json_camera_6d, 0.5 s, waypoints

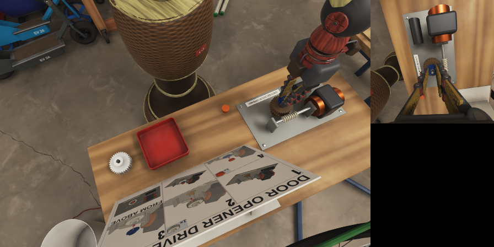R 290 -77 605, 7 39 92, 29 87 -40, 20. Camera 643, -7 -39 -92
{"arm": {"position": [0.290, -0.077, 0.605], "rotation": [0.956, -0.289, 0.051, 0.285, 0.873, -0.396], "gripper": 0.020}}

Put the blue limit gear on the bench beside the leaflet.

{"arm": {"position": [0.276, -0.092, 0.559], "rotation": [0.958, -0.282, 0.046, 0.276, 0.874, -0.399], "gripper": 0.000}}
